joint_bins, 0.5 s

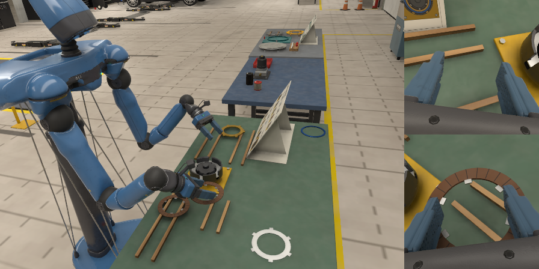R joints 12 22 111 45 -95 140, 622 -174 122, 56 60 -58, 74 -68 1, 74. L joints 19 6 132 35 -92 153, 544 243 116, 74 -35 -57, -42 -91 1, 64. Torso joints 584. Base. Camera 918 -1006 848, -29 82 -49, 95 30 -6

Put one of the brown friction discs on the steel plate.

79 113 152 106 136 152 211 181 143 110 140 120 114 174 128 128 128 128
